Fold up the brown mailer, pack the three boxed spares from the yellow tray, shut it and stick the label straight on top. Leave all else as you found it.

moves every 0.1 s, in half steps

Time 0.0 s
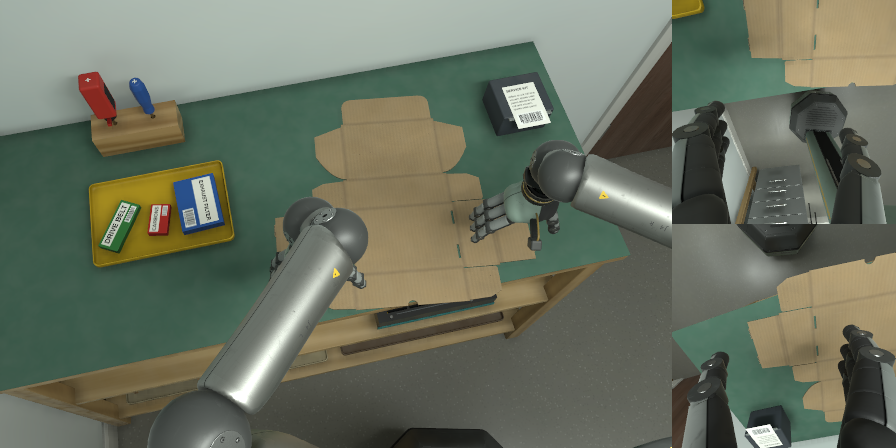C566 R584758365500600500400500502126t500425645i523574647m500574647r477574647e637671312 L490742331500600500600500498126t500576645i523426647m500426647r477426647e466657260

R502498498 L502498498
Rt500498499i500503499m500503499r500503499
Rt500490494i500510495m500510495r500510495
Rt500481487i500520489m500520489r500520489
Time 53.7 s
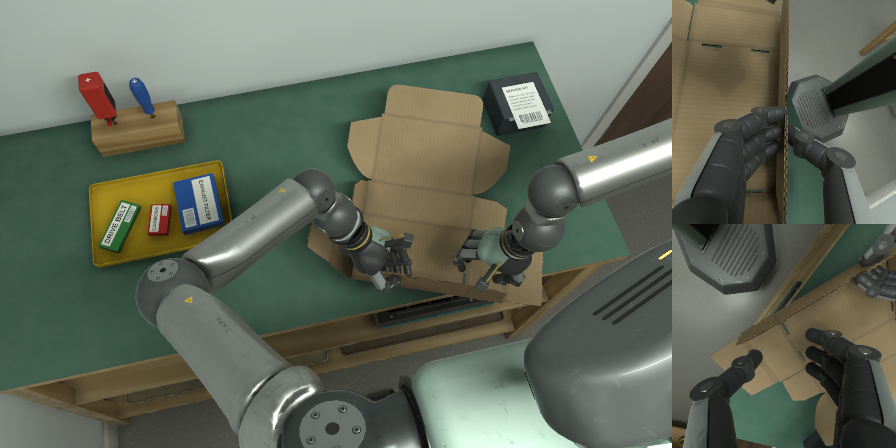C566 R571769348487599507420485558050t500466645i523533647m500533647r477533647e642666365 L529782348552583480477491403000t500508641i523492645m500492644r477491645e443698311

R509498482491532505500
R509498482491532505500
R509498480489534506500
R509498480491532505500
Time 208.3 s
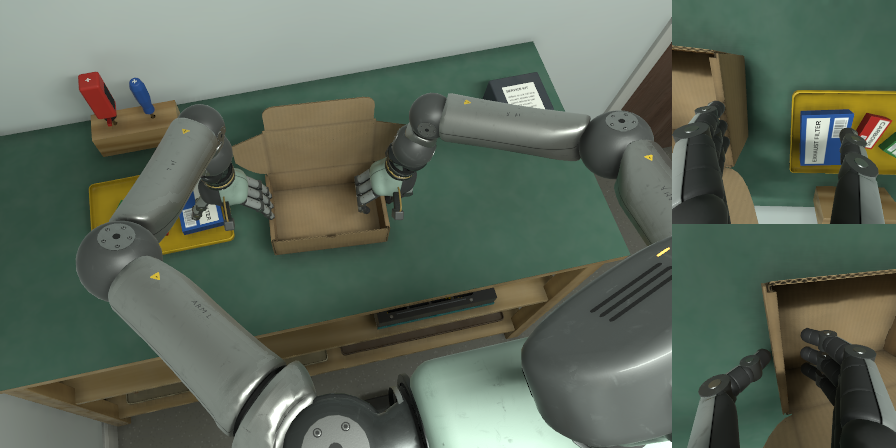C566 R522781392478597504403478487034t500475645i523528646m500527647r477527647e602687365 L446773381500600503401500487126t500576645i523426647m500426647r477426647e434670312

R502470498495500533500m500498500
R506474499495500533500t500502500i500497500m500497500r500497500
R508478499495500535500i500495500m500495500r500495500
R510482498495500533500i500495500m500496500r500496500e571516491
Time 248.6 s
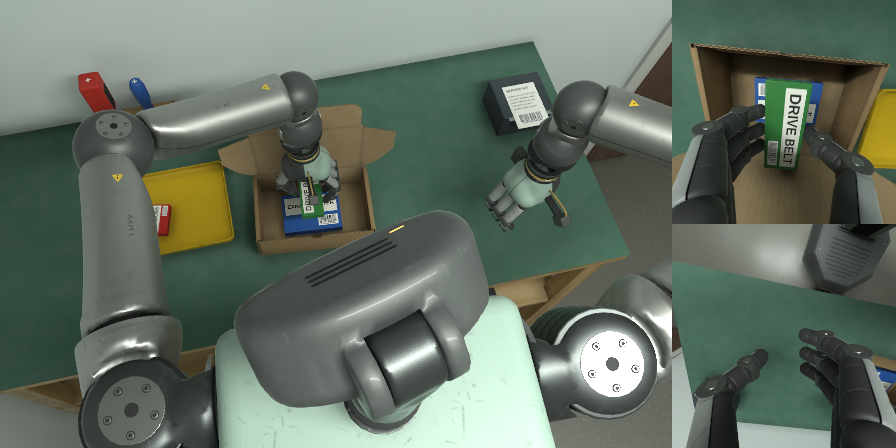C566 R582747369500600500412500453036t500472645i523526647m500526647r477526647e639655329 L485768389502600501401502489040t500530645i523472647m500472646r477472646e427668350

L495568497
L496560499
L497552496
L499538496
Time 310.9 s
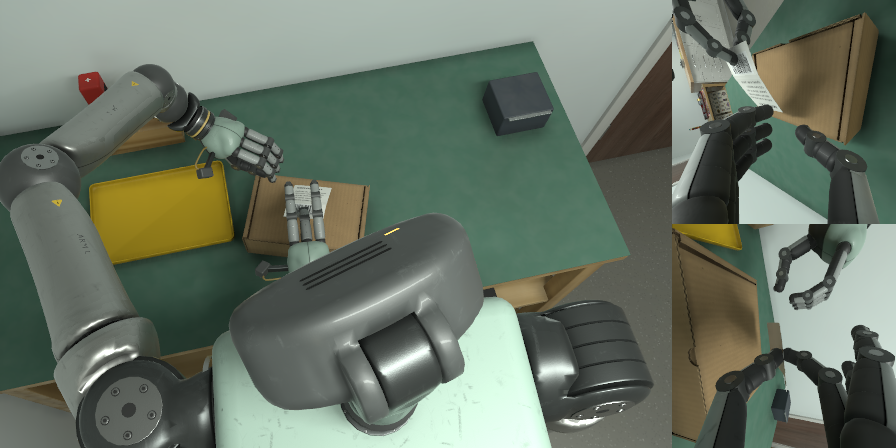C566 R484756368487524596497403524000t500492644i523581644m500505646r477577645e560749272 L464758395570568479435573520026t500522645i523479646m500479646r477479646e403670339

hold
L501496496
R504498499
hold
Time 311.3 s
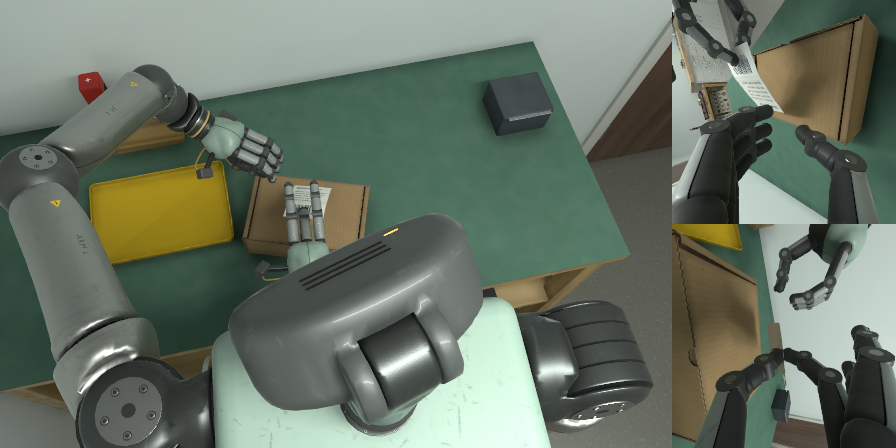C566 R483756368487524596497403524000t500492644i523581644m500505646r477577645e560749272 L464757395570568479435573520026t500522645i523479646m500479646r477479646e403670339

hold
hold
hold
R497514505498498500500e500500514
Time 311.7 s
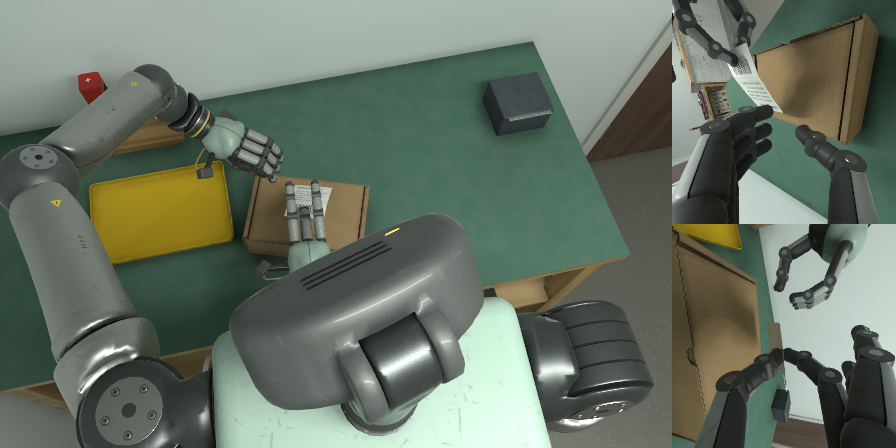C566 R484757368486524596497403524000t500492644i523581644m500505646r477577645e560749272 L464757395570568479435573520026t500522645i523479646m500479646r477479646e403670339

R493528509496498501500e499500518
R496532511496498499500
R498532512494498499500
R500532512492498499500
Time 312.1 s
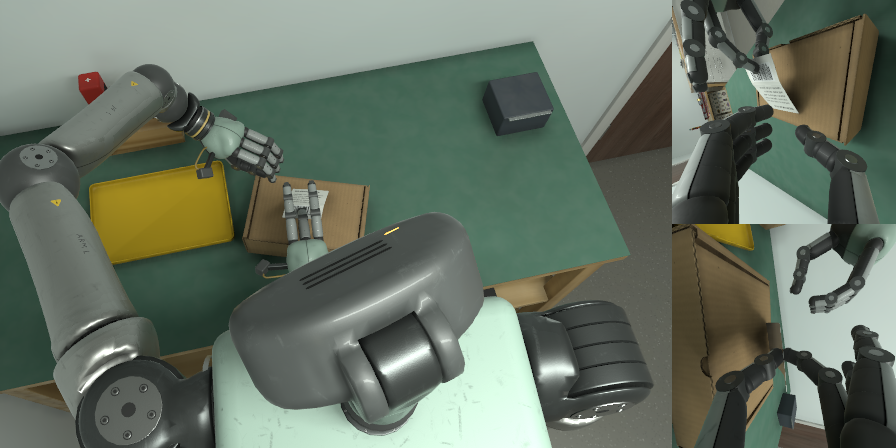C566 R482763371485527595496404527000t500492644i523581644m500505646r477577645e560749275 L464757395570568479435573520026t500522645i523479646m500479646r477479646e403670339

R502530510494500499500
R503518504496500501500
hold
hold
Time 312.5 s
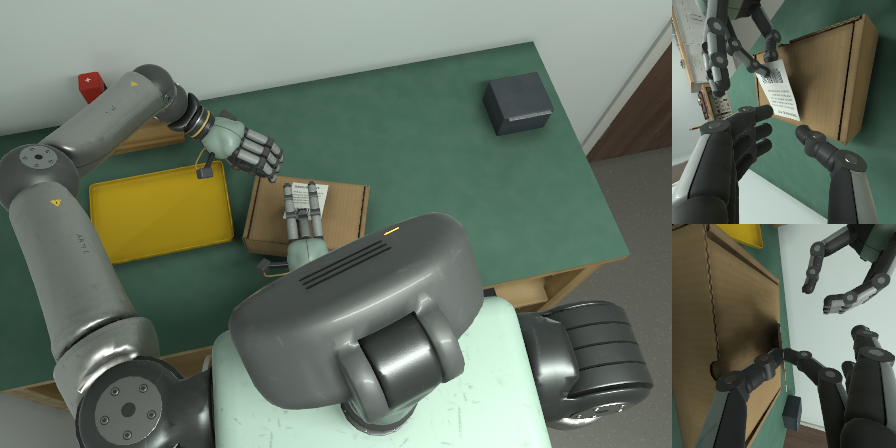C566 R482768372485531594495405530000t500492644i523581644m500505646r477577645e560749276 L464757395570568479435573520026t500522645i523479646m500479646r477479646e403670339

hold
R504498499 L547504491
L593514484
L602530482
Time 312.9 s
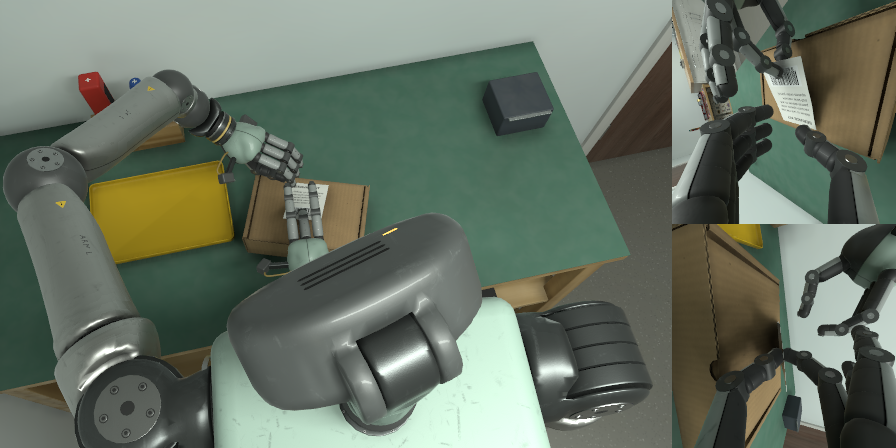C566 R482768373485531594495405531000t500492644i523581644m500505646r477577645e560749276 L476760393570568478435573520026t500522645i523479646m500479646r477479646e405672340

L587536487
L551526490
R500498498 L516508496
hold
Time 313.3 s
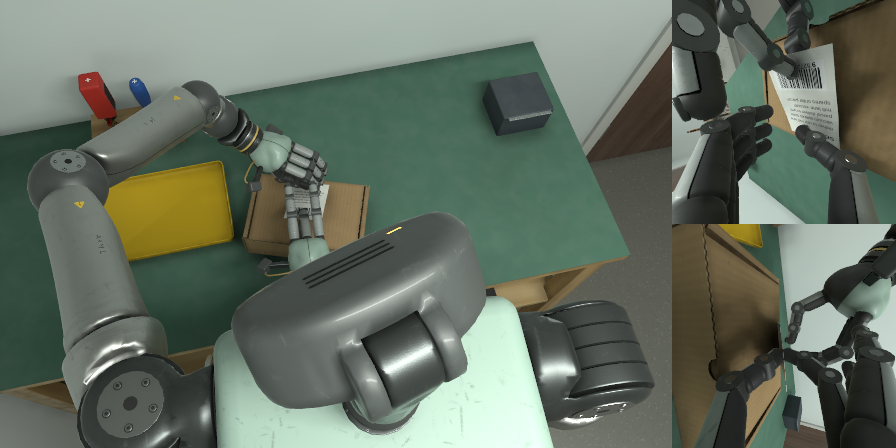C566 R483768373485531594496405531000t500492644i523581644m500505646r477577645e560749276 L485765392570568479435573520026t500522645i523479646m500479646r477479646e409677341

Rt500510495
hold
L502506498
L502516498
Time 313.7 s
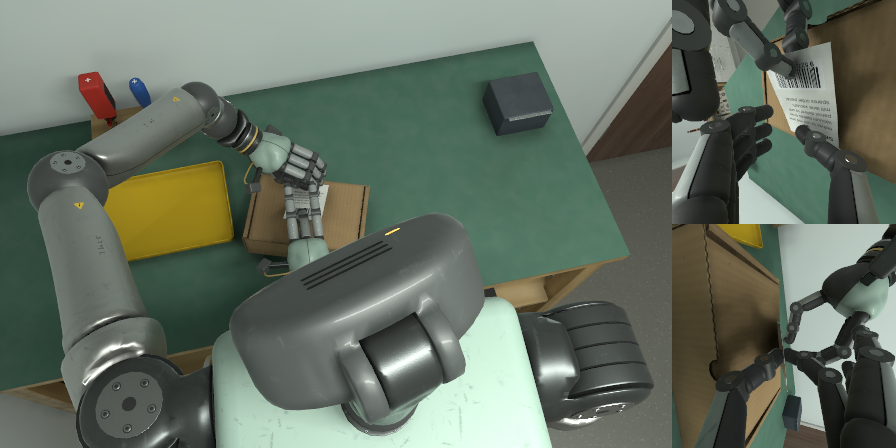C566 R482768373485531594495405530000t500492644i523581644m500505646r477577645e560749276 L485766392570568479435573520026t500522645i523479646m500479646r477479646e409678341

L502520498
L502520498
L502520498
L502518498
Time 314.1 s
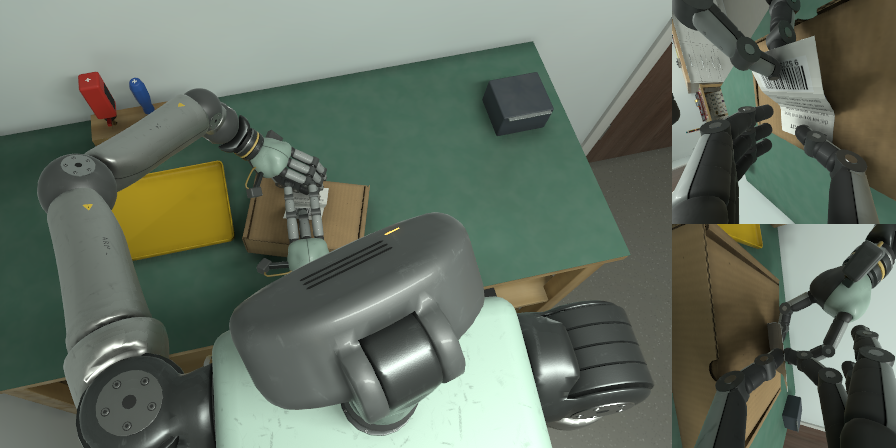C566 R482768373485531594495405531000t500492644i523581644m500505646r477577645e560749276 L485771392570568479435573520025t500522645i523479646m500479646r477479646e411680342

L502510498
hold
Lt500503501
Lt500504501
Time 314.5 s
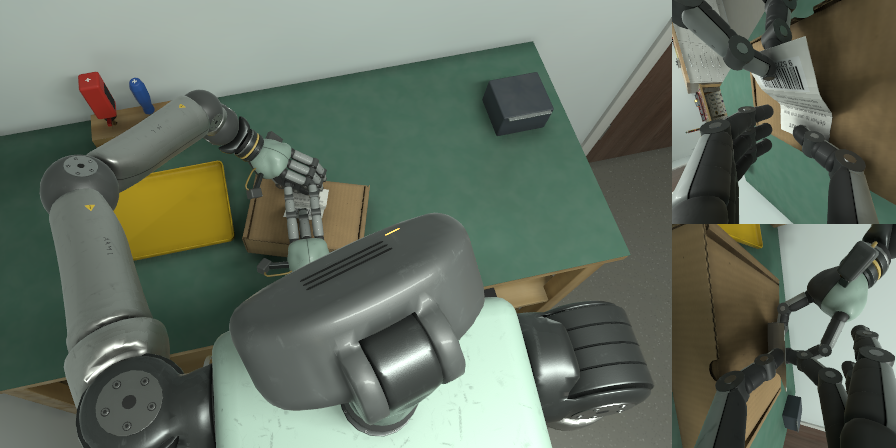C566 R482768373485531594496405531000t500492644i523581644m500505647r477577645e560749276 L485771392570568479435573521023t500520644i523479646m500479646r477479646e412681342

L504502497t500505501
L504504497t500506502
L504506497
Lt500507502
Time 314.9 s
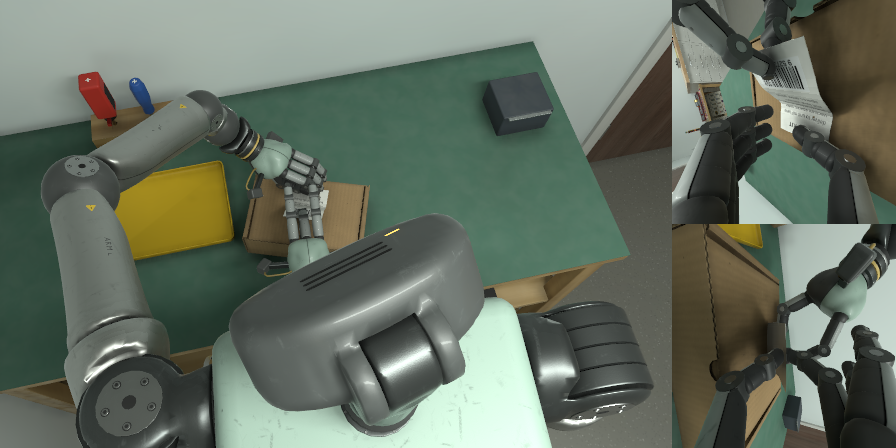C566 R482768373485531594496405531000t500492644i523581644m500505647r477577645e560749276 L485771392570568479435573521022t500519644i523479646m500479646r477479646e412681342

L501506496t500508502
Lt500509503
Lt500510503
Rt500507497m500489495 Lt500511503
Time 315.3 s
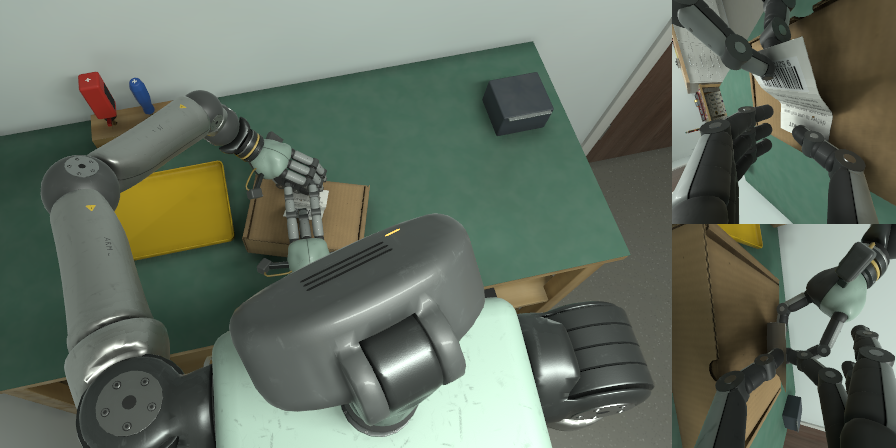C566 R482768373485531594496405531000t500492644i523581644m500505647r477577645e560749276 L485771392570568479435573521022t500519644i523479646m500479646r477479646e412681342

Rt500502499m500496499 Lt500512503
Rt500499500m500501500
Lt500513503
Rt500499500 Lt500514504
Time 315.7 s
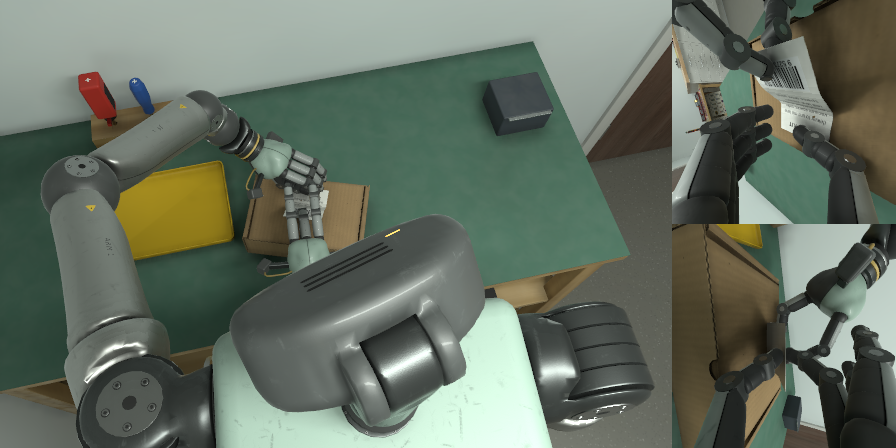C566 R482768372485531594496405530000t500491644i523581644m500506647r477577645e560749276 L485771392570568479435573521023t500520644i523479646m500479646r477479646e412681342

Rt500499500m500501500
Rt500497500m500503500 Lt500515504
Rt500492500i500507496m500508500r500508496
Rt500486500i500512493m500511499r500516491 Lt500515503
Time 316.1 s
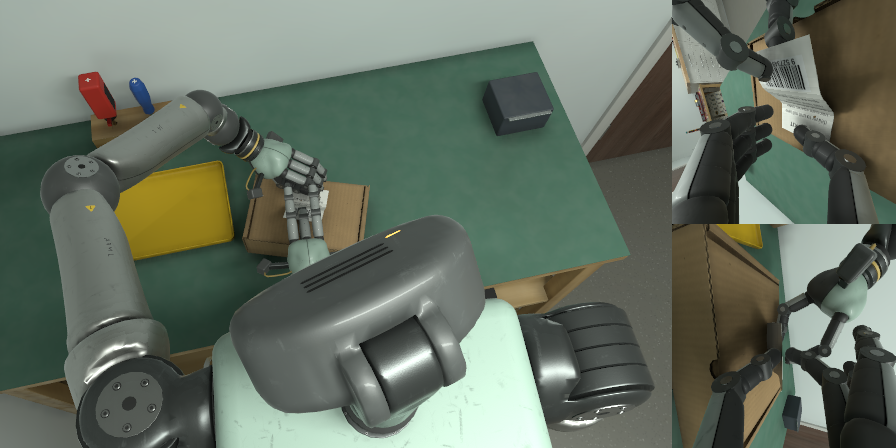C566 R482768372485531594495405530007t500486644i523585642m500511647r477581643e560749276 L485771392570568479435573521024t500520644i523479646m500479646r477479646e412681342

Rt500486500i500515490m500509500r500517490
Rt500488500i500513490r500516490 Lt500516503
Rt500492500r500510493
R504498497i500507494m500501500r500507495 Lt500517503
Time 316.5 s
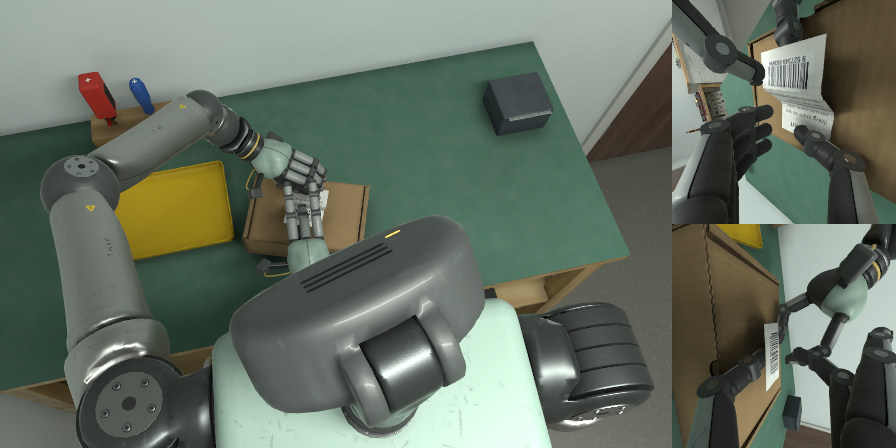C566 R482768372485531594496405530027t500473644i523596635m500518647r477600631e560749276 L485771392570568479435573521024t500521644i523479646m500479646r477479646e412681342

R502496486t500498500
R500494474t500501500i500506495 Lt500517503
R499492466t500502501r500502498 Lt500518503
R498490460t500504500
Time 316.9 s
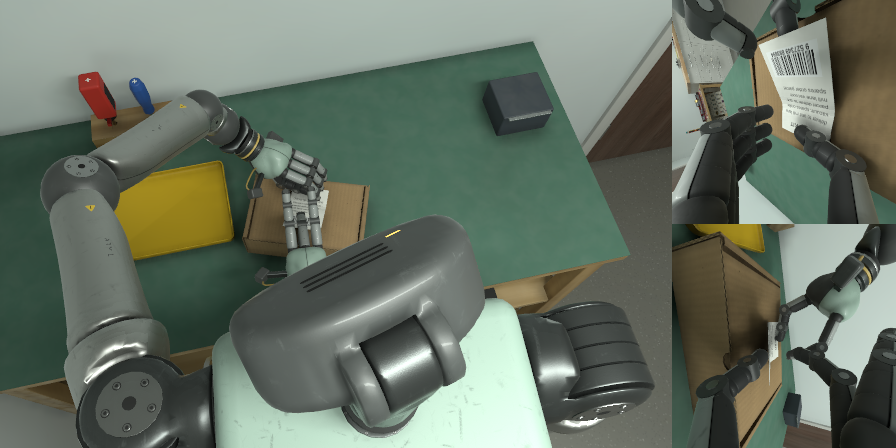C566 R482767367485531594496405530027t500473645i523602630m500518647r477601631e560749273 L485771392570568479435573521025t500521644i523479646m500479646r477479646e412681342

R497488456t500506500 Lt500518503
R498486458t500506500
R498492474t500505500e494496475
hold
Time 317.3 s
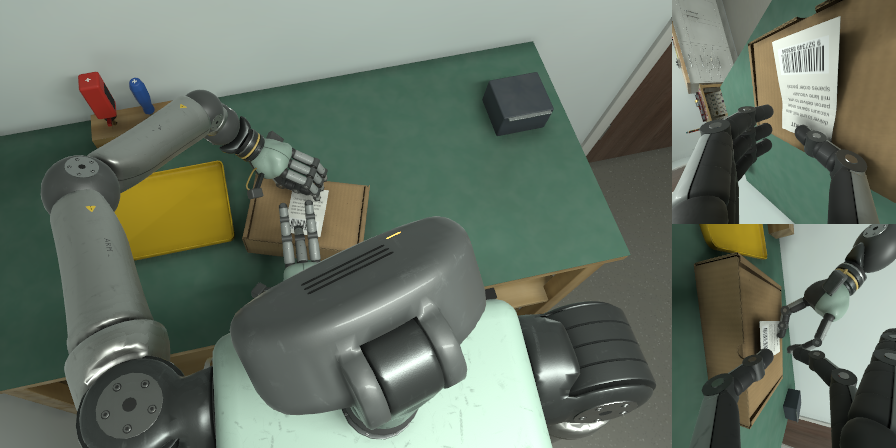C566 R481765359485531594496405531022t500479645i523602629m500518647r477601631e560748267 L485771392570568479435573521025t500522644i523479646m500479646r477479646e412681342

R502500500t500502500
hold
R502498500
Lt500517503
R520496497 L499500496499498506500
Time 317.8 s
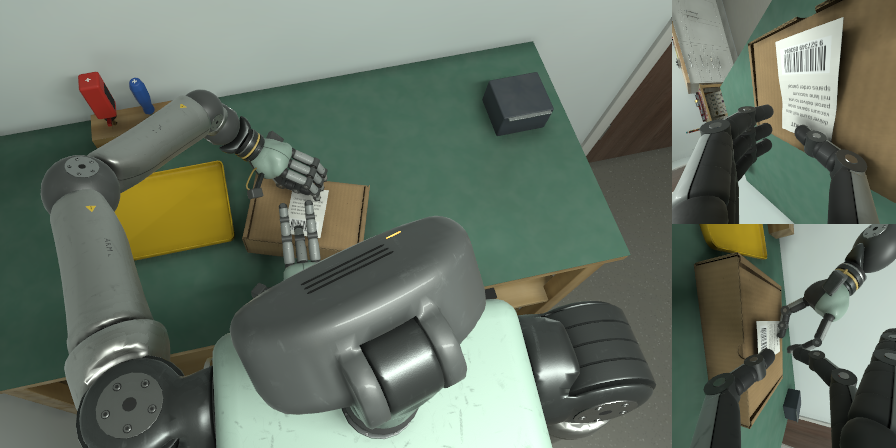C566 R481764359485531594496405530020t500480645i523602629m500518647r477601631e560748266 L485771392570568479435573521025t500522644i523479646m500479646r477479646e412681342

R552490496 L499482494502496514500
R576484494 L499476492504496524500
R582482493 L500486490507494531500t500510501e495458505
R582482493 L500496488507492535500t500501500e503462510
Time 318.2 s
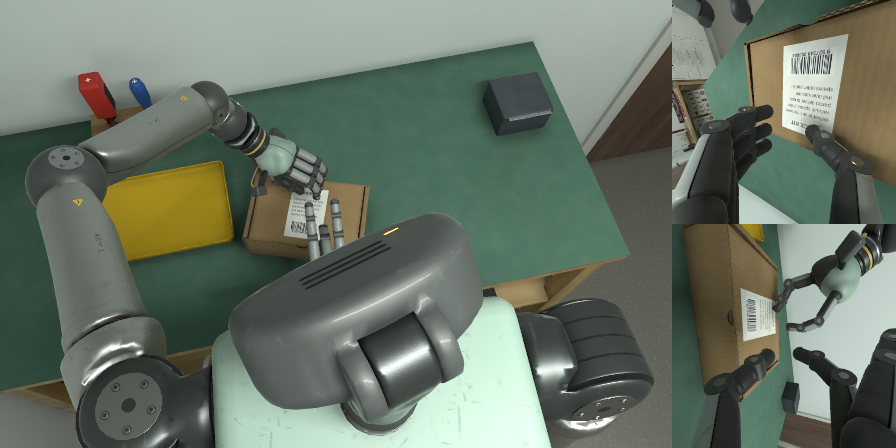C566 R495762359485531594496405531020t500480645i523602629m500518647r477601631e573748264 L485768391558580483423561520039t500536647i523479646m500479646r477479646e410674342

R580482494 L500500488507492535500t500490498e512468510
R580482494 L500502488507492535500t500487498e521472515
R580482494 L500502490507492535500e529474518
R564486494 L500504490508492537500e539474518
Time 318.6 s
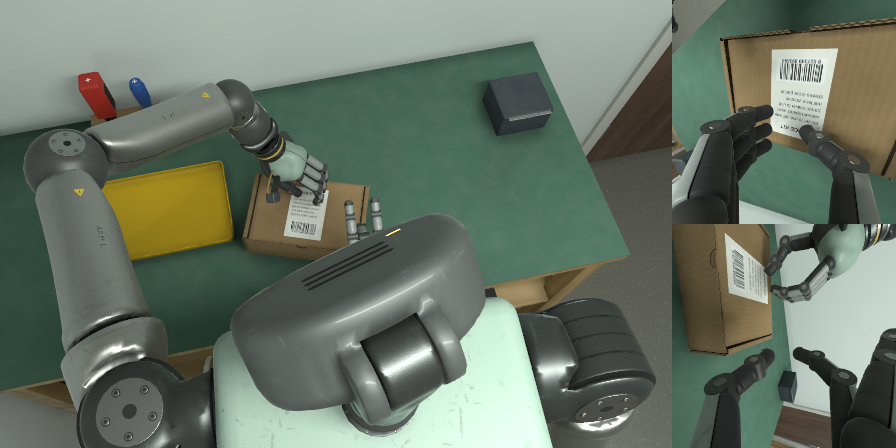C566 R510758358485531594496405531020t500480645i523602629m500518647r477601631e590745263 L483769389539592491410540518031t500527646i523479646m500479646r477479646e413668344

R532494497 L500504488508492537500
L500504488507494535500
L498506488505494536500
L498508490505494530500
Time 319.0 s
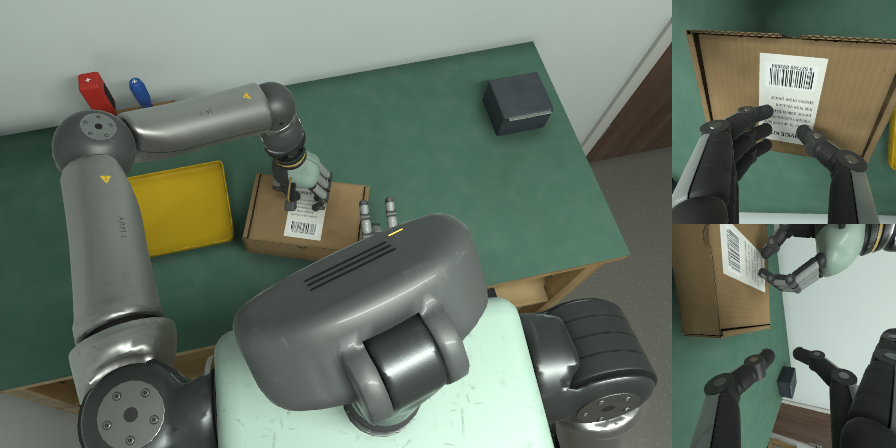C566 R516757358485531594496405531020t500480645i523602629m500518647r477601631e594743263 L482770387510600498401510514027t500524645i523479646m500479646r477479646e423664349

L501514494
L499520496t500499500
L498520498
L498516498
